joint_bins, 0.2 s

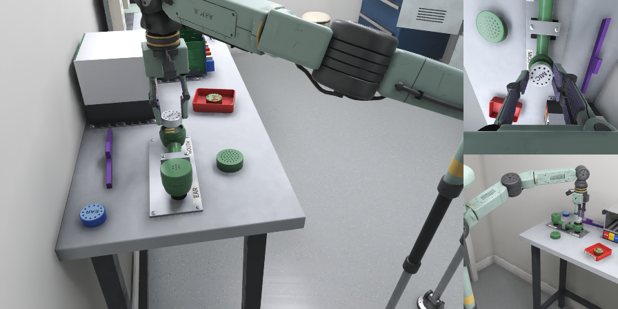R joints 15 110 100 50 68 95 -142, 729 -430 104, 0 0 -100, 98 -21 0, 43. Torso joints 618. Base. Camera 925 256 514, -36 -72 -60, -90 44 0

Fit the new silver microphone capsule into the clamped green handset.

128 126 129 129 129 126 127 82 128 128 128 128
